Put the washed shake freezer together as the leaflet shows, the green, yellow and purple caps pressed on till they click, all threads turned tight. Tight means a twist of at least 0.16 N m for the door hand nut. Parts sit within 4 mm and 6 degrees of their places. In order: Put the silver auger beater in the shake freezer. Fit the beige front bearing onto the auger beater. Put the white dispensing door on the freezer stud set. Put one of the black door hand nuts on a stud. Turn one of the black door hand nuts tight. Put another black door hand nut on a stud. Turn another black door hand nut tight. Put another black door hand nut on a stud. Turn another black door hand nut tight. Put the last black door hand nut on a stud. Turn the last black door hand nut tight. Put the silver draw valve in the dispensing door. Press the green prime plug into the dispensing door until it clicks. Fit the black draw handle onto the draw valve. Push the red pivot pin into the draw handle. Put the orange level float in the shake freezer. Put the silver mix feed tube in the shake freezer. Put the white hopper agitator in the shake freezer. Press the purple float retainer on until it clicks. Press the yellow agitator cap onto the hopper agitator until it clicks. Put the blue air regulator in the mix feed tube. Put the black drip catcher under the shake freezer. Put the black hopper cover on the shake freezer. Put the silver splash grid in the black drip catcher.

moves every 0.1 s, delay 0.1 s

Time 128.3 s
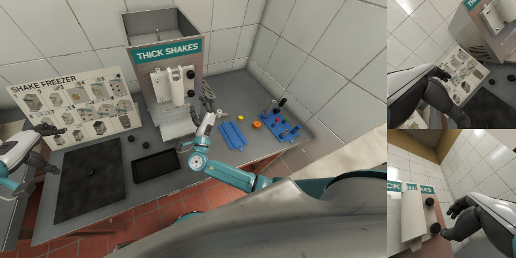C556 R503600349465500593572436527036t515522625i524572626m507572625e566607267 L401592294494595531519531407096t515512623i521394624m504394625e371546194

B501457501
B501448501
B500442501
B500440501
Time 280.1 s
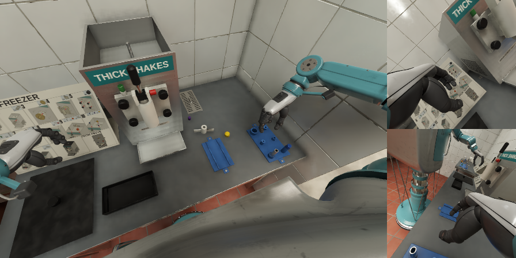C556 R575613326509594467404500473029t515516624i515578626m506543574e619548290 L401591294494595531518531407036t516479624i524428625m506428625e371547194

R529535491500493500500
R520529492500495500500
R511520494
R504512496
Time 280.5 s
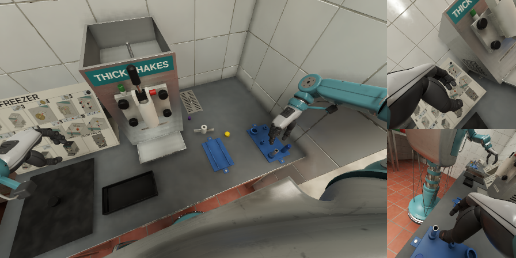C556 R586626323511594468407499464029t515516624i515578626m506543574e619552290 L401591294494595531518531407036t516479624i524428625m506428625e371548194

hold
hold
hold
hold
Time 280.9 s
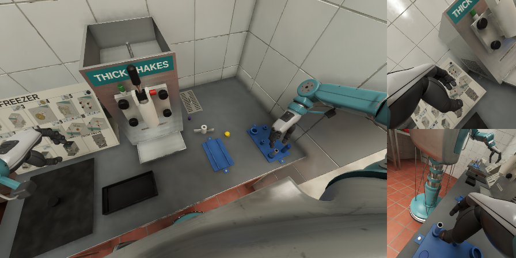C556 R587628322512594468407500464029t515516624i515578626m506543574e619552290 L401591294494595531518531407036t516479624i524428625m506428625e371548194

hold
R500506498t500505500i500494500
R501512496
R502517494t500505500i500494500
R502520494t500504500i500496500
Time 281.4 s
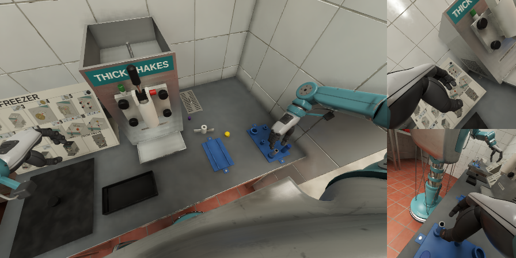C556 R587634320512594468407500464022t515521624i515572626m506543574e618554289 L401591294494595531518531407036t516479624i524428625m506428625e371548194

R502518494t500501500
R502514495t500506499i501492498m500500499
R501507498t500501500i500498500m500501500
Rt500505499i500494499m500500499
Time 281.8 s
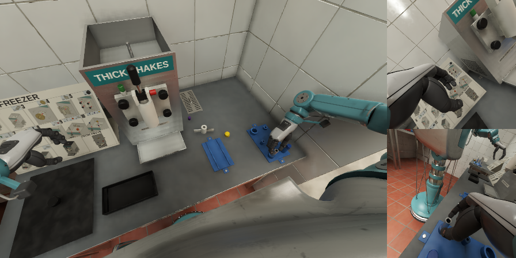C556 R588638319512594468407500464015t516525624i516566625m506543574e618556289 L401591294494595531518531407036t516479624i524428625m506428625e371548194

R500500500t499500501i499503501m500500501
hold
Rt500500501i500499500
Rt500506500i500495500
Rt500507500i500494500
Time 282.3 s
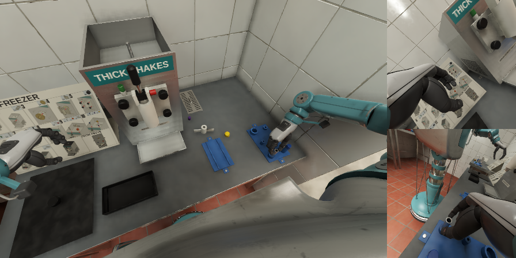C556 R588638319512594468407500464014t515526625i515566625m506543574e618556289 L401591294494595531518531407036t516479624i524428625m506428625e371548194

Rt500507499i500495500
Rt500506500i500494500
Rt500505500i501494500
Rt500500499i500498500
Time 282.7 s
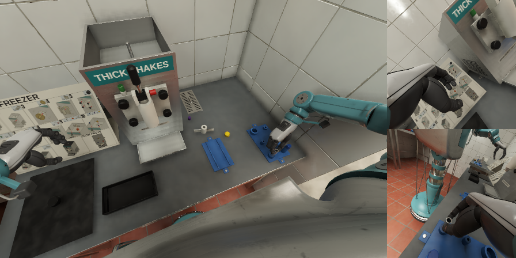C556 R588638319512594468407500464005t515533625i515561626m506543574e618556289 L401591294494595531518531407036t516479624i524428625m506428625e371548194

Rt500506498i501493498m500500499
Rt501512495i502488495m500500497
Rt502516495i503485494
R500499500m500500497
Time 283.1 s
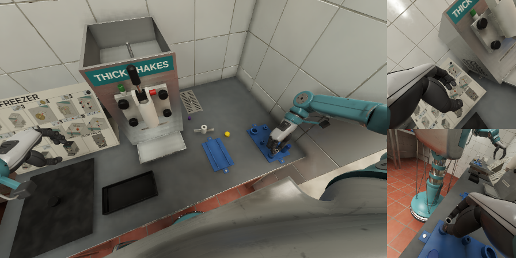C556 R588638319512594468407500464003t515534624i516559625m506544572e618556289 L401591294494595531518531407036t516479624i524428625m506428625e371548194

R500495500t501511497i501490497m500500497
R499488500t501507498i500494498m500500497
R497476500m500500497
R492465501500502500500m500500497
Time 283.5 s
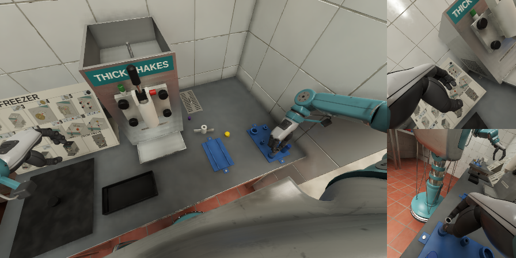C556 R587633319512594468407500464003t515533624i516560625m506544569e619553288 L401591294494595531518531407036t516479624i524428625m506428625e371548194

R482459502500504500500m500500497
R472458503500506500500
R465458504500507500500t501508498i501492498m500500497
R463460504499508501500t501510497i501491497
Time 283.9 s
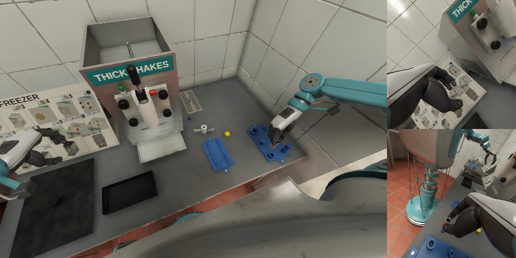C556 R577615320510594468404501471003t515533624i516560625m507544566e622544287 L401591294494595531518531407036t516479624i524428625m506428625e371548194

R462460504499508501500t501508498i501492498m500501497
R463461504500508500500t501509497i501491497
R463461504500508500500t501508498i501492498
R462461504500508501500e495498509
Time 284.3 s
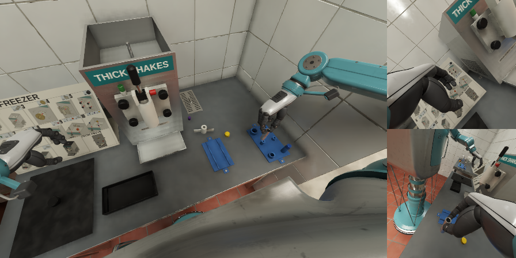C556 R560598321507594467402501483004t515534624i516560626m507545563e621543288 L401591294494595531518531407036t516479624i524428625m506428625e371548194

R462461504500508501500t501507499i501493498e494501510
R462460504500509501500t501507498
R463461504499509501500t501508498i501492497
R463461504499508501500t501507498i501493498
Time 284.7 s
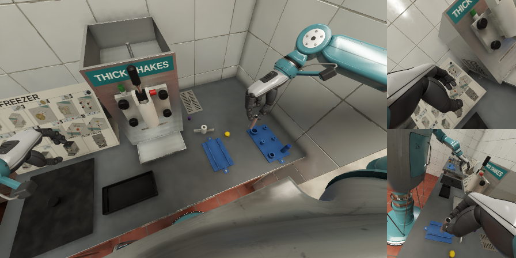C556 R544581323502594466400500495004t515534624i516560626m507545563e617545294 L401591295494595531518531407036t516479624i524428625m506428625e371548194

R462461504500508500500
R462460504500508500500m500500501
R462460503500508501500
R463461503500508501500
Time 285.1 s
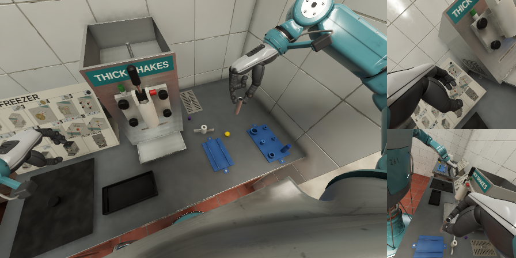C556 R528564324498594466400500506004t515534624i516560626m507545564e607547305 L401591294494595530518531407036t516479624i524428625m506428625e371548194

R463461504499508500500
R462461504499508500500e467487527
R462461504500508501500
R463460503501508501500t501508498i501492497
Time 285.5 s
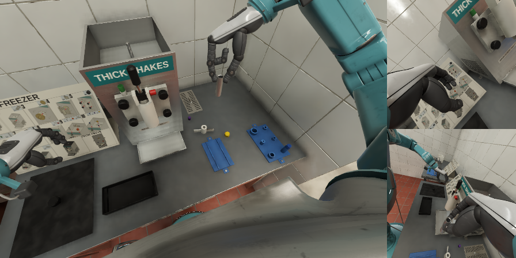C556 R511548326494594466402500518004t515534624i516560626m507545564e593543317 L401591294494595530518531407036t516479624i524428625m506428625e371548194

R463460503500508501500t501507498
R462461504500508500500i501493498
R461462504500509500500t501508498i501492498
R460464505500509501500t501510497i502491497m500500499
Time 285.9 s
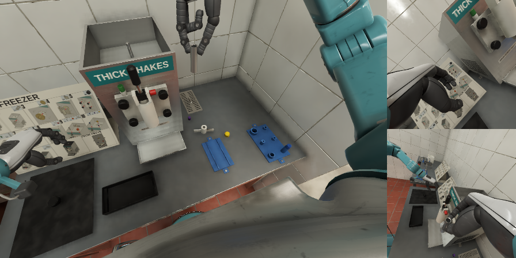C556 R495531327490594467405501530004t515534624i516560626m507545564e576532324 L401591294494595530518531407036t516479624i524428625m506428625e371548194

R457470508501509501500t501511496i502489496
R454478511501509501500t501512496i502487496
R451491514500509500500t501514495i502486495
R451503518500509500500t501515495i502485494
